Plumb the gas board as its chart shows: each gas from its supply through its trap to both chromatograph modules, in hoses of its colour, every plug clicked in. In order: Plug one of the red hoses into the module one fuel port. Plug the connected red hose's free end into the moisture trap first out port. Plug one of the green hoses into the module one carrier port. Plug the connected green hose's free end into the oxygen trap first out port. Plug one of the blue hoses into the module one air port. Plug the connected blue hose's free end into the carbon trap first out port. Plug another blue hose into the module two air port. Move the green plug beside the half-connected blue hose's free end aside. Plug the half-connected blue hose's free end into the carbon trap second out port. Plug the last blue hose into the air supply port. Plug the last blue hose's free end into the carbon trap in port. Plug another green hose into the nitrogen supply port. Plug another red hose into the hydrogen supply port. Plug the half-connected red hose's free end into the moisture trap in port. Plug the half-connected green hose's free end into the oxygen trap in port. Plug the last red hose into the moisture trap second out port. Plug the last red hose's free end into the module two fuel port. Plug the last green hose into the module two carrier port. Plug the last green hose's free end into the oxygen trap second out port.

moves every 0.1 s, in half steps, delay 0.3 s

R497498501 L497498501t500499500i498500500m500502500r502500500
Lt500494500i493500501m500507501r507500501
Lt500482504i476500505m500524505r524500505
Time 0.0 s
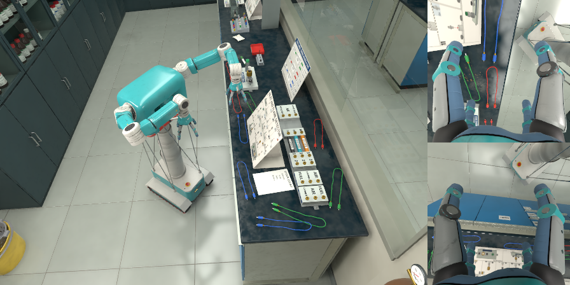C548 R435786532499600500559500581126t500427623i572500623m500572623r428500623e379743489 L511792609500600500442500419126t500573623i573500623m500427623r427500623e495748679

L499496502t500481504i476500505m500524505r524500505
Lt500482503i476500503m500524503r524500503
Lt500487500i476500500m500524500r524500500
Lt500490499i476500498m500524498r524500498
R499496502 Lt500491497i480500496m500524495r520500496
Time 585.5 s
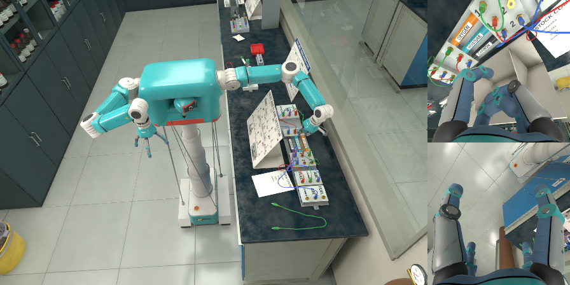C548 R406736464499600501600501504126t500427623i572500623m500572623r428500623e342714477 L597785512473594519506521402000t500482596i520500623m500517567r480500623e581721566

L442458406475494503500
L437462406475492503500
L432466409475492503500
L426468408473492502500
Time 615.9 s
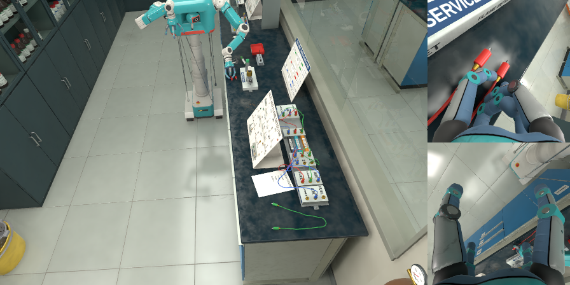C548 R392764793499600501600501504126t500427623i572500623m500572623r428500623e329742805 L505844740511571430511429430000t500482596i513500623m500517567r487500623e534793839

Li494500500r507500500
hold
hold
Li497500500r503500500
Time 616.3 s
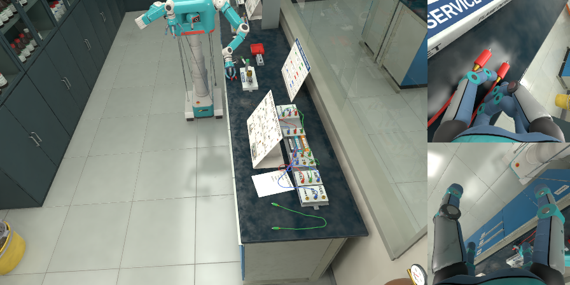C548 R392764793499600501600501504126t500427623i572500623m500572623r428500623e329742805 L505844740511570430511429430000t500482596i512500623m500517568r488500623e534793839

Li495500499r504500499
Li493500498r505500498
Li492500497r506500497
Li491500496r508500496
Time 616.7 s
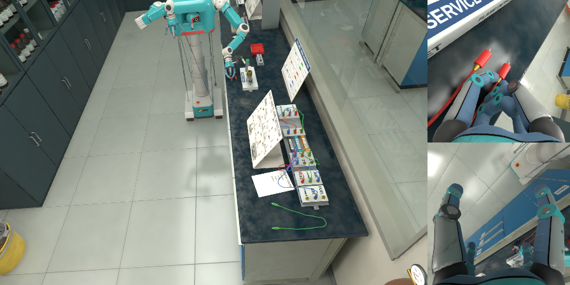C548 R392764793499600501600501504126t500427623i572500623m500572623r428500623e329742805 L505843740511570430511429430000t500482596i509500624m500517568r492500624e534793839

Li490500495
Li490500494r510500495
hold
hold
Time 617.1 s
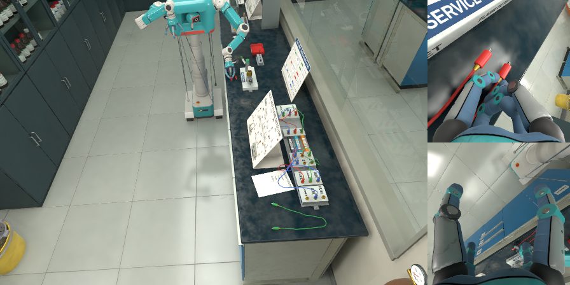C548 R392764793499600501600501504126t500427623i572500623m500572623r428500623e329742805 L505843740511570430511429430000t500483596i507500624m500517568r492500624e534793839

L499490502
L499482502
L500470500
L500464500
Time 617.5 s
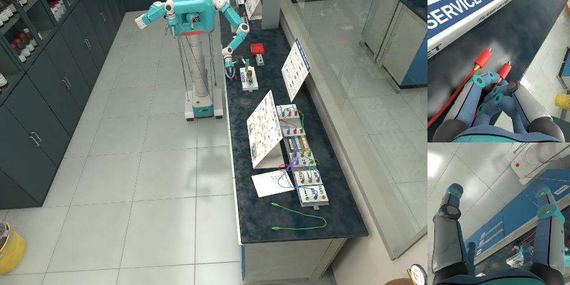C548 R392764793499600501600501504126t500427623i572500623m500572623r428500623e329742805 L505843740511571430511429430000t500482596i507500624m500517568r492500624e534793839

L499474502
L501488503
hold
hold
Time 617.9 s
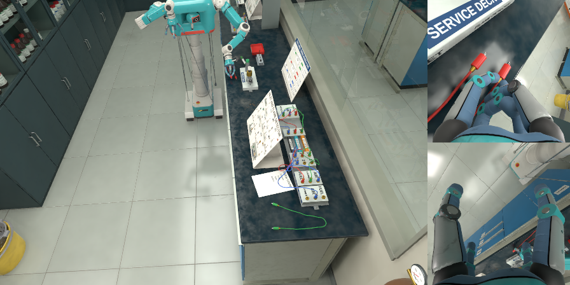C548 R392764793499600501600501504126t500427623i572500623m500572623r428500623e329742805 L505837740511570430511429430000t500482596i507500624m500517568r492500624e535791838

L499488502501500498500
L500480500502500494500
L499484497505502487500
L499492497507506479500
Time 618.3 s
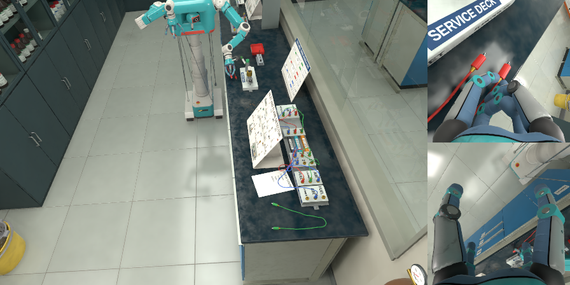C548 R392764793499600501600501504126t500427623i572500623m500572623r428500623e329742805 L505836739512571430510429430000t500482596i507500624m500517568r492500624e536790838

L499496497509508473500
L501498498511508468500
L500498496512508462500
L498498495513510458500e471478466
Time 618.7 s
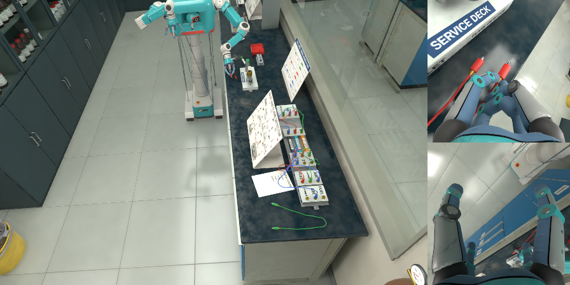C548 R392764793499600501600501504126t500427623i572500623m500572623r428500623e329742805 L505835739519572433498432426000t500482596i507500624m500517568r492500624e534787834

L500496496512512455500e472466462
L500494496513514453500e471456460
L501490498514512452500e467454460
L501482498515510450500e461452460
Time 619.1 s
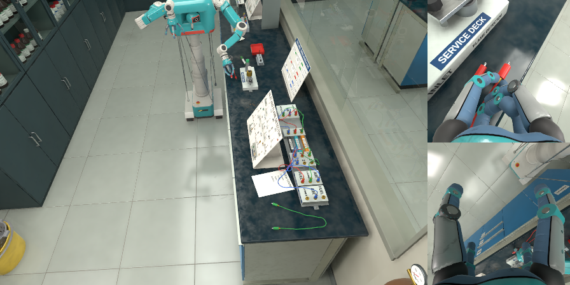C548 R392764793499600501600501504126t500427623i572500623m500572623r428500623e329742805 L505835737536570438472445422000t500483596i507500624m500517568r492500624e528782827

L498476499516508452500e455452462
L498470499516508452500e454454465
L499466502516508452500e452454469
L501462503517506455500e454456474
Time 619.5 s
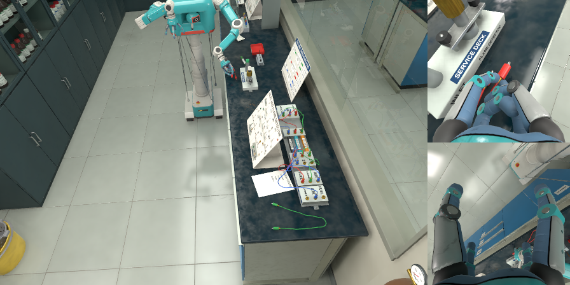C548 R392764793499600501600501504126t500427623i572500623m500572623r428500623e329742805 L505831737557558442447472420000t500482596i507500624m500517568r492500624e519772818

L499456502516504457500e457466480
L497456503517504459500
L498456504516506461500
L500458504517506464500e474478489
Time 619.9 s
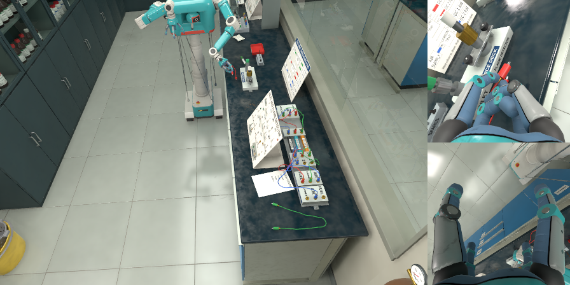C548 R392765793499600501600501504126t500427623i572500623m500572623r428500623e329742805 L506824737570545445439498421000t500482596i507500624m500517568r492500624e510763813

L498464504515506469500e475468492
L498466504510506476500
L498470504507504483500
L501476503506502490500
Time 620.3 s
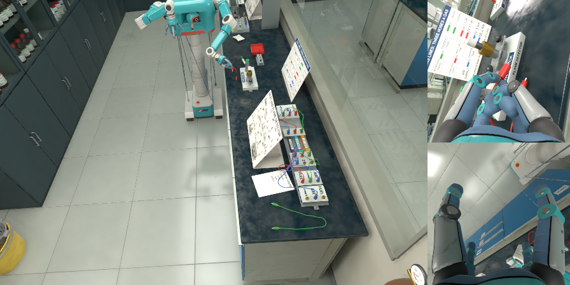C548 R392765793499600501600501504126t500427623i572500623m500572623r428500623e329742805 L505815737578531446438525425000t500483596i507500624m500516568r492500624e504757810

L502484501
hold
hold
hold
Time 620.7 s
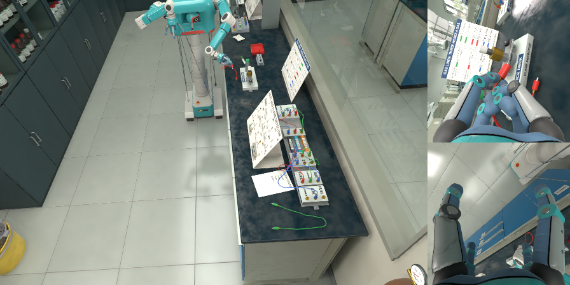C548 R392764793499600501600501504126t500427623i572500623m500572623r428500623e329742805 L505811737579527445439533428000t500482596i507500624m500517568r492500624e503754810

hold
hold
B504500500
B511500500
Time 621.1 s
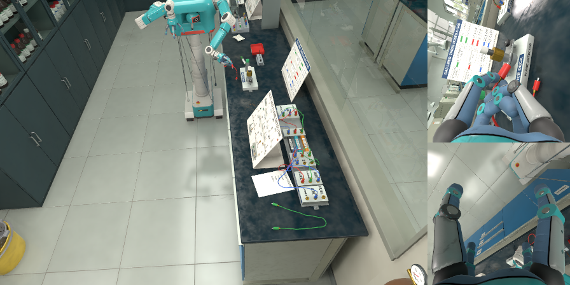C548 R392764793499600501600501504126t500427623i572500623m500572623r428500623e329742805 L505811737579527445439533428000t500482596i507500624m500517568r492500624e503754810

B520500500
B529500500
B537500501
L500498500 B544500501
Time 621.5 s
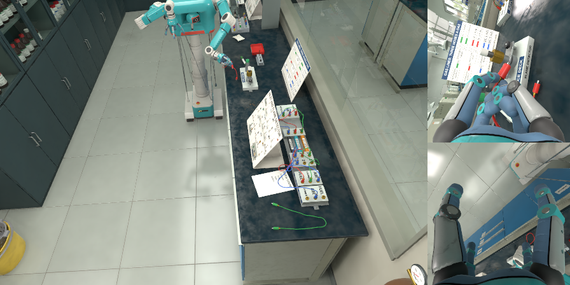C548 R392764788499600500600501504126t500427623i572500623m500572623r428500623e329742800 L506810733579527445439533428000t500483596i507500624m500516568r492500624e503754805

B551500501
B557500501
B561500502
B566500502
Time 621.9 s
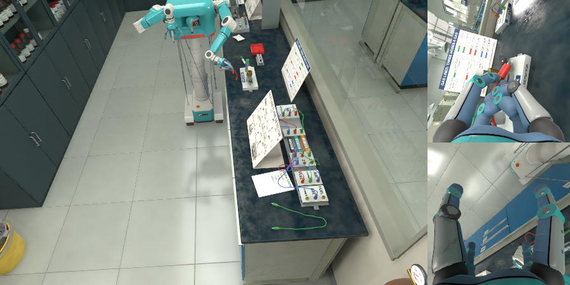C548 R393764769499600500600501504126t500427623i572500623m500572623r428500623e330742781 L506810713579527445439533428000t500482596i507500624m500517568r492500624e504754786

B568500502
B569501502
B570501502
B567501499
